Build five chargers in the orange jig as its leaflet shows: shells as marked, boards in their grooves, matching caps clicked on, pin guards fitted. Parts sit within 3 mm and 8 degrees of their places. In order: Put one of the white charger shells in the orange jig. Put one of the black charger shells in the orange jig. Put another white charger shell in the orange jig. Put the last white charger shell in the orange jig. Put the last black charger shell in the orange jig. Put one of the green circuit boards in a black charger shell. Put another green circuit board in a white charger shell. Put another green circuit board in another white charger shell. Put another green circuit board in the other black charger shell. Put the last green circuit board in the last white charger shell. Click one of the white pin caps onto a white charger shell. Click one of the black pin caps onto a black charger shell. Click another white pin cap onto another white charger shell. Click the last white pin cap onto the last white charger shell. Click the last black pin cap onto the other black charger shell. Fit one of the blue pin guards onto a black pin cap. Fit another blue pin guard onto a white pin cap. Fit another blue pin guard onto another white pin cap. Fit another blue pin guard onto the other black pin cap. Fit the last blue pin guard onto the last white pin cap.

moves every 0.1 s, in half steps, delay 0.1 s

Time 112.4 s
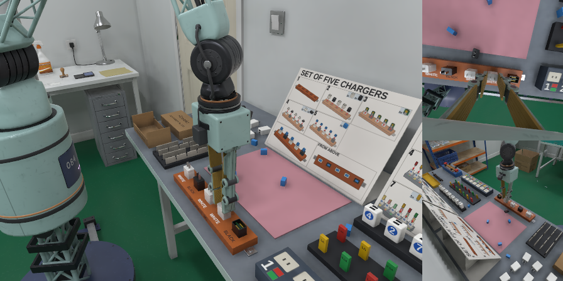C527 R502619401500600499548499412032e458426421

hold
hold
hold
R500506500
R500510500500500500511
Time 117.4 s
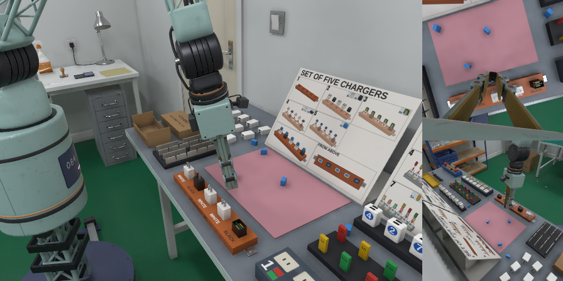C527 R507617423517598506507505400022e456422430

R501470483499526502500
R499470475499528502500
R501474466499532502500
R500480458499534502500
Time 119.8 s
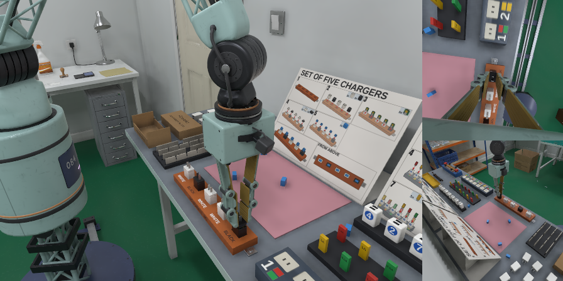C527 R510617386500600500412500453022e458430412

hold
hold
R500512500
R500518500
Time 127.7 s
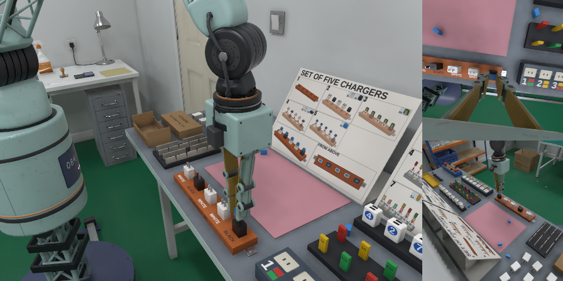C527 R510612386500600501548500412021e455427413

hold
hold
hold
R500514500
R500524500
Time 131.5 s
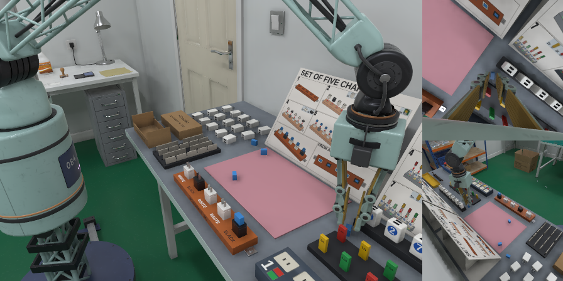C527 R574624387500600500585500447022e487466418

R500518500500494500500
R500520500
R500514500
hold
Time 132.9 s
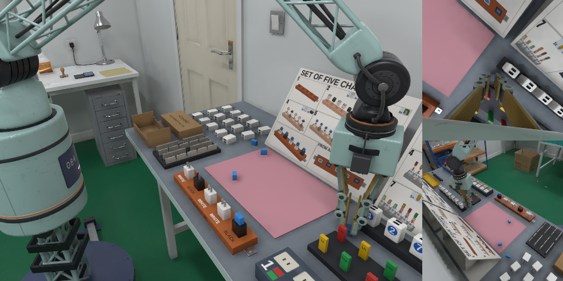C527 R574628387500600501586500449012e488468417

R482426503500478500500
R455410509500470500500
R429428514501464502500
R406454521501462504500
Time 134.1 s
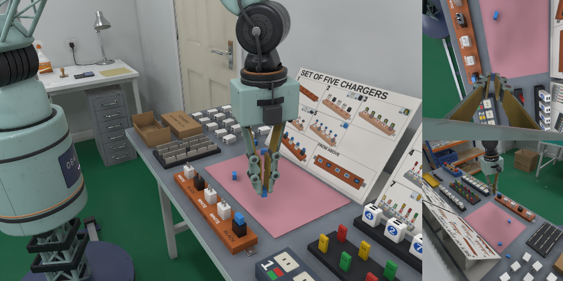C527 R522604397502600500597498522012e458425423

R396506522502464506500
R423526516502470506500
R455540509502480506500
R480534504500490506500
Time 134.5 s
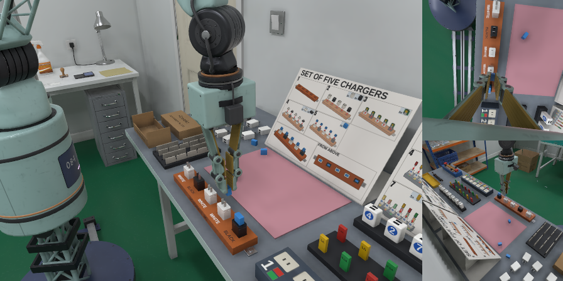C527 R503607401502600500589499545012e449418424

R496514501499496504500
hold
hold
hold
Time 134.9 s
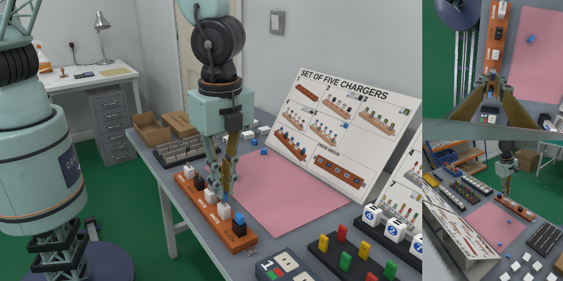C527 R502610401499600500588501548012e452421423

hold
R499502498
R499504498
R499508498
R500512500
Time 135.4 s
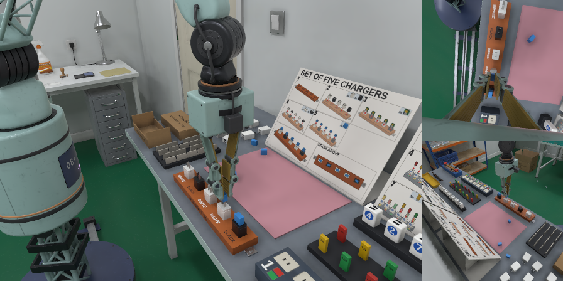C527 R501610401499600500588501548012e452421423

hold
hold
hold
hold
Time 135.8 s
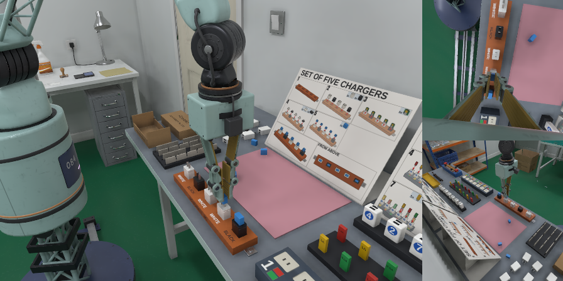C527 R501612401499600500588501548012e453422422

R500514500
R500524500
R502520499
hold
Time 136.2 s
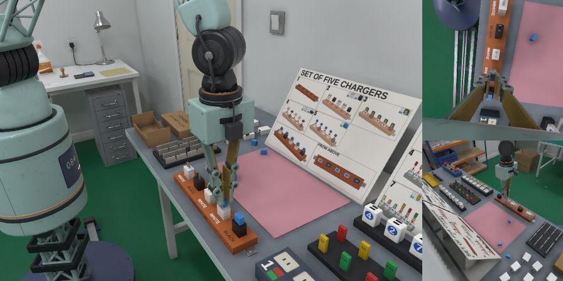C527 R501615401499600500588501548012e455424422

hold
hold
hold
R500502500
R500504500
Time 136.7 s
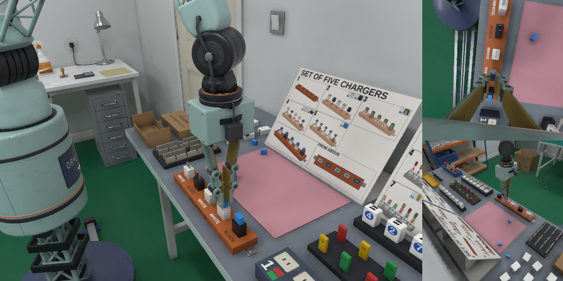C527 R502615401499600500588501548012e455424421

hold
hold
R500504500500500500511
hold
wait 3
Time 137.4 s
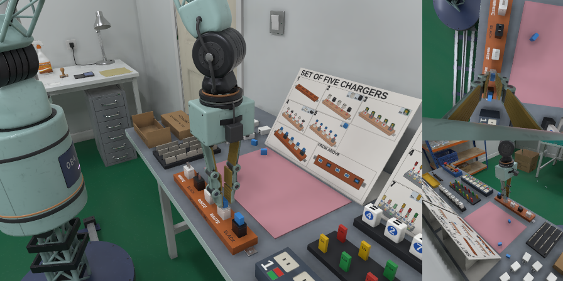C527 R502615401499600500588501548023e456424421

hold
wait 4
R500498500
hold
hold
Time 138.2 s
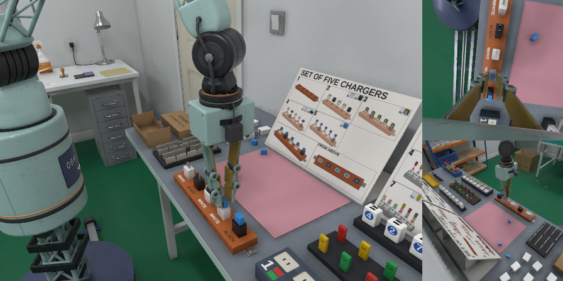C527 R502615401499600500588501548023e456424421

hold
R504462507500506500500
R510428520500510500513
R521428550500514500500
R537462577500516500500
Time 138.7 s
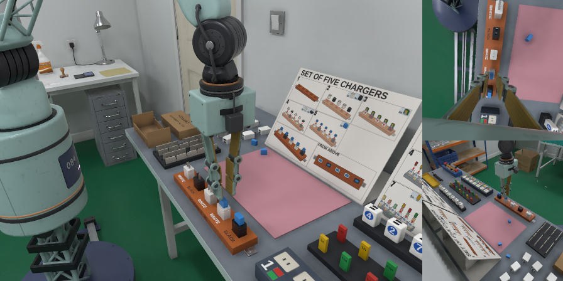C527 R502607403499600500590501544023e451419425

R546496595500518500500
R546514601502518499500
R549526603502518499500
R549528603502518499500
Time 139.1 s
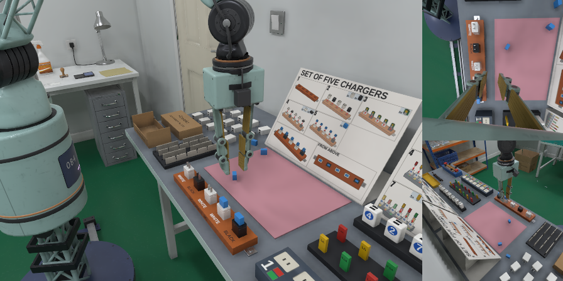C527 R511604422500600499595501532036e454417438

R546526601502518499500
R546526601504518499500
R549528603503518497500
R548526601503518497500
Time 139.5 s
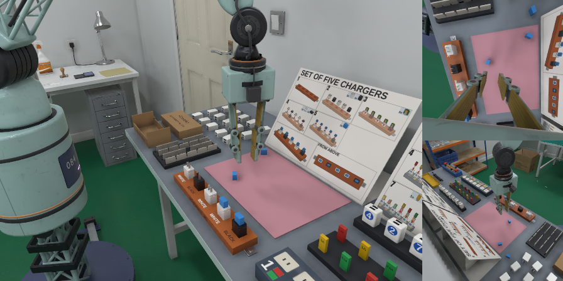C527 R521610443498600498598502519036e463423452

R548526601503518497500
R548526601503518497500
R549528603503516497500
R545530599503516497500
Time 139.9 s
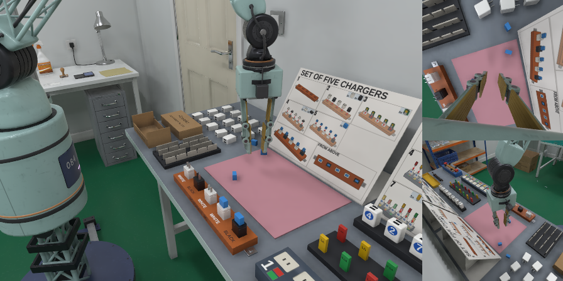C527 R530615465499600498600501505036e470430466

R537534583503514497500
R529536563503512497500
R516524533
hold
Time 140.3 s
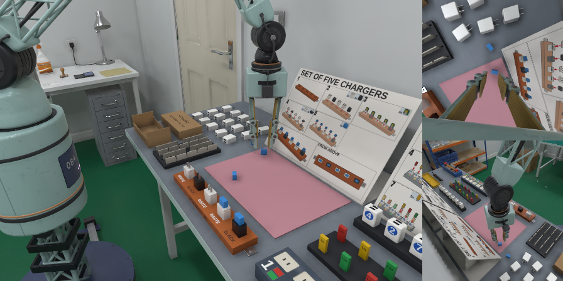C527 R538622482499600498600501494036e476438478

hold
R502500499
R500504500
R500512500502502499500
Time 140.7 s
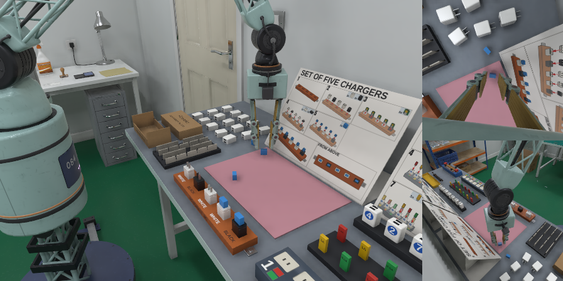C527 R539623484500600499600500494036e477438478

R500522500502504499500
R502524499
R500518500
R500508500
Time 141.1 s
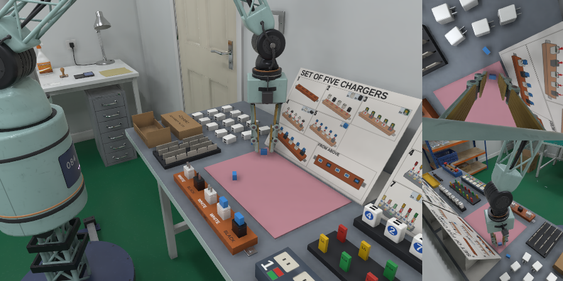C527 R539627484500600500600500492036e479441478

hold
hold
R500500500500500500464
hold
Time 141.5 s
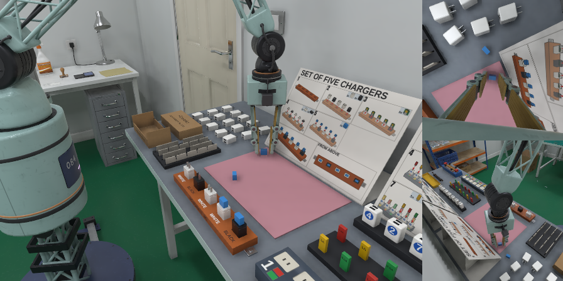C527 R539628484500600500600500492036e479441478

hold
hold
hold
hold
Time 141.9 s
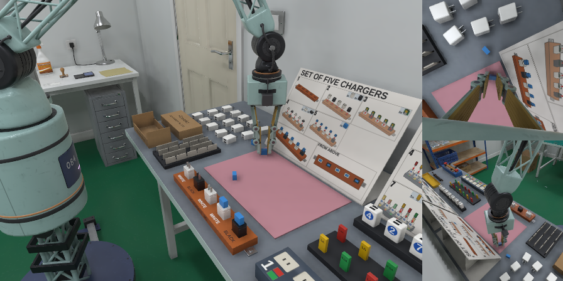C527 R539628484500600500600500492021e480441478

hold
hold
R492466488500510500500
R482432474500520500500
R462428449500530500500
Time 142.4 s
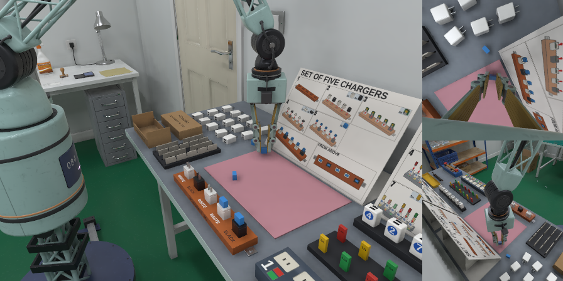C527 R538623482500600500599500487021e478440477

R450454427501534502500
R441474413501536504500
R436482408499538504500
R436490408499538502500
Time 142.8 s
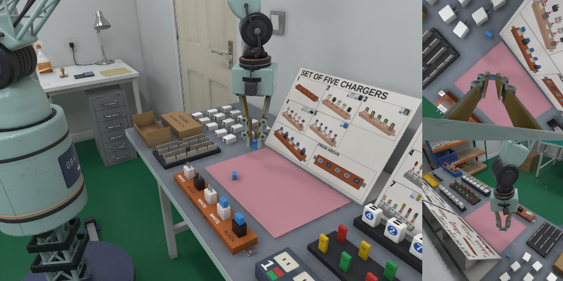C527 R527613466501600502593499463021e468428467

R436490408499538502500
R434488409497536503500
R436490408497536505500
R436490408497536505500
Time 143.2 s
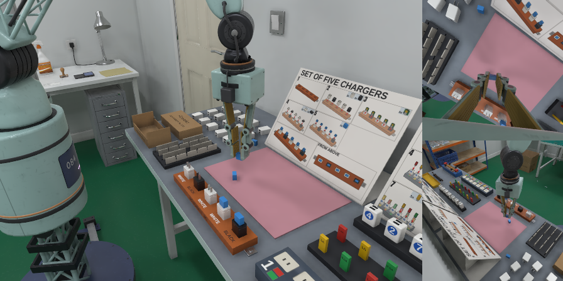C527 R514611447501600502579500439021e461421454

R435492406499538504500
R435492406497538503500
R436494410497536503500
R447504426497530503500
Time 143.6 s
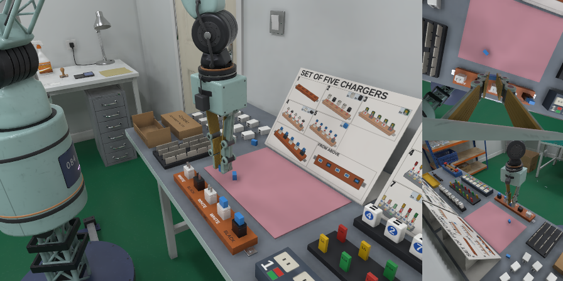C527 R500609427501600502559501419021e454417440

R461512445497522503500
R479512471
hold
R500502500
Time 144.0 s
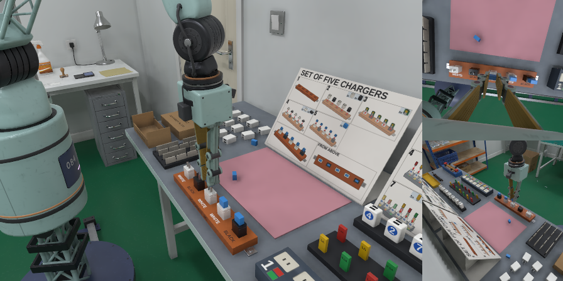C527 R493610417501600502548501412021e450417431

hold
hold
R498502499
R498504499
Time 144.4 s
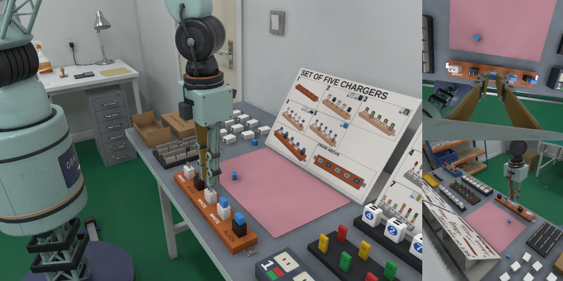C527 R493610417500600500548500412021e451417431

R498506499
R500506500
R500508500
R500510500
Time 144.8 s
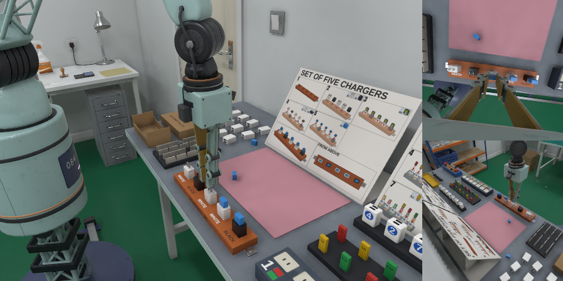C527 R493612417500600501548500412021e451417431

hold
hold
hold
R500512500
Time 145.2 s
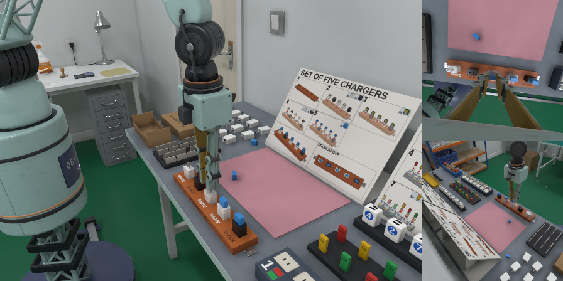C527 R493613417500600501548500412021e452418430

R500524500
R502520499
R500506500
hold
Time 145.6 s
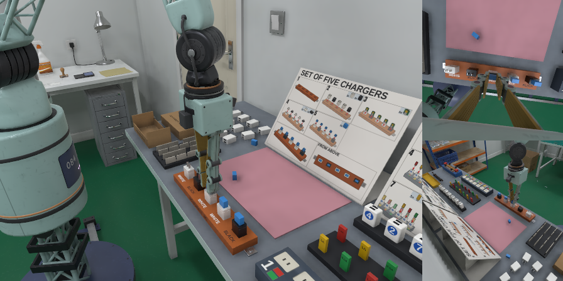C527 R493616417500600501548501412021e455420430

hold
R500504500500502500511
hold
hold
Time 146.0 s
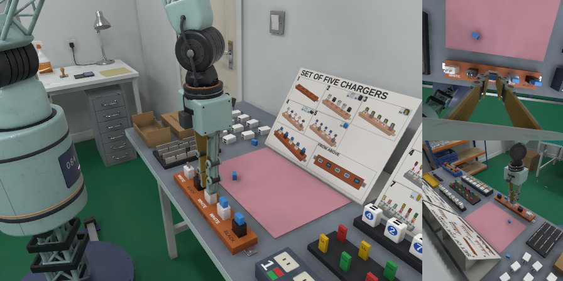C527 R493616417500600501547500412025e455420430

hold
R500498500
hold
hold
R508466512500508500500
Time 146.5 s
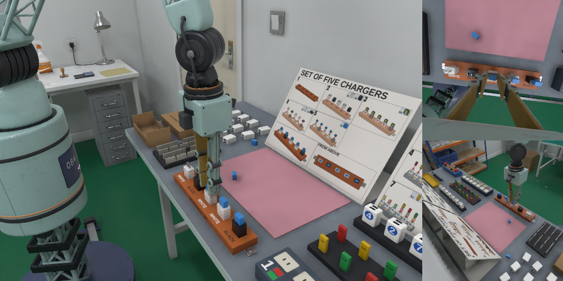C527 R493616417500600501547500412033e455421430

R519436530500518500504
R534440559500526500500
R548472580501530502500
R556500594501532502500
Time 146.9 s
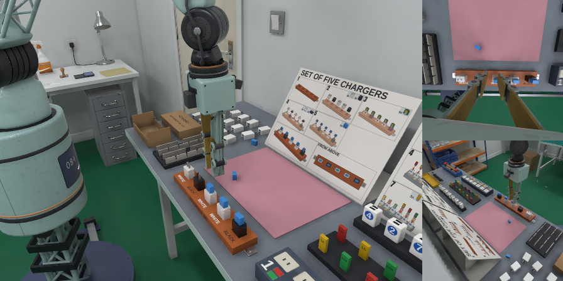C527 R498606425501600500534500406036e450414437

R556514594500532500500
R551544583502532499500
R540566567504532499500
R522576541503526497500
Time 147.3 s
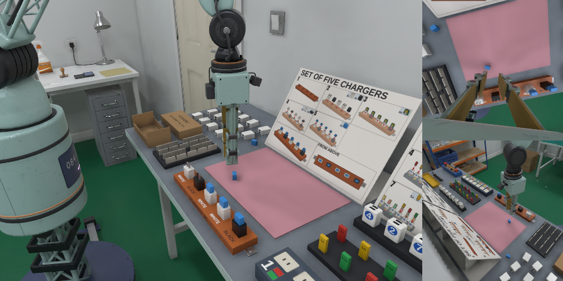C527 R509612444499600499510499401037e458419450

R510568520503520497500
R502540506
R501514502503504497500
R498500501
